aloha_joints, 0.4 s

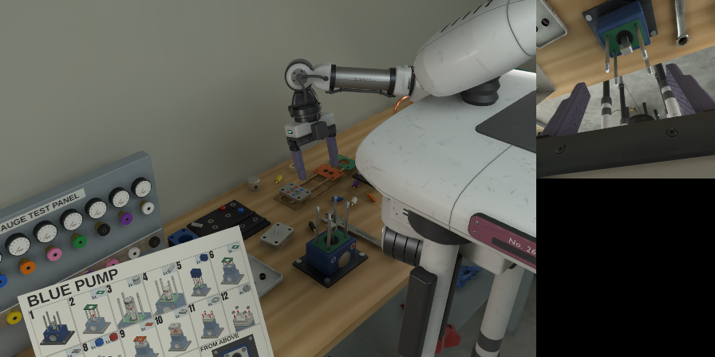R joints 76 112 -75 115 -49 105 -127, 567 -83 1076, -31 3 -95, -12 -99 1, 87. Torso joints 626. Base. Camera -176 713 1751, 64 -55 -54, -67 -74 -3
[1.326, 1.957, -1.302, 2.012, -0.863, 1.837, -2.225, 0.79, 0.626, 0.000, 0.000, 0.000]

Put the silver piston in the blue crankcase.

[1.208, 1.926, -1.429, 1.827, -1.077, 1.706, -2.237, 0.72, 0.626, 0.000, 0.000, 0.000]
